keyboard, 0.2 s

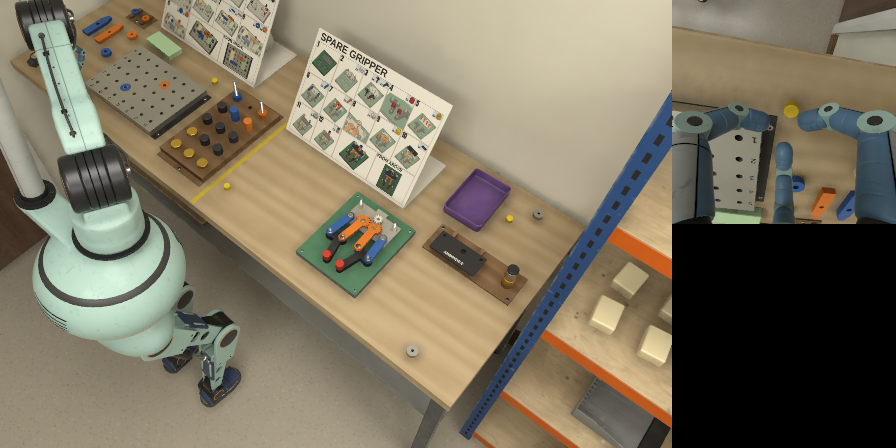R -767 1280 1365, 1 100 -2, -48 2 88, 30, tips 0 -23 133, 20 11 133, -20 12 132. Base. Camera 1322, 0 83 55, 100 0 0

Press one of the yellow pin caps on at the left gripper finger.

> a1 f16
